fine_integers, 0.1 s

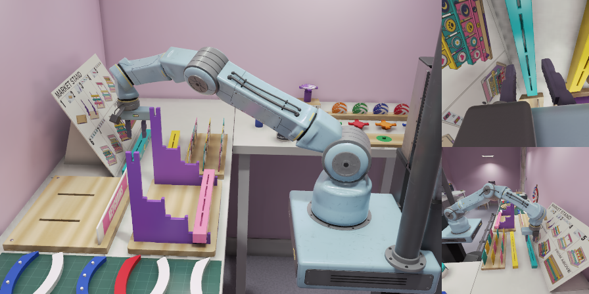R 678 -270 895, 0 0 -100, -100 -1 0, 36. Base. Camera 308 1057 1498, 6 -90 -44, -100 -6 0
67813,-26962,89457,22331,-22094,-63,3579,0,0,0

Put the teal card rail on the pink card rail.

67820,-27239,88276,22346,-22112,14,3580,3,14,0
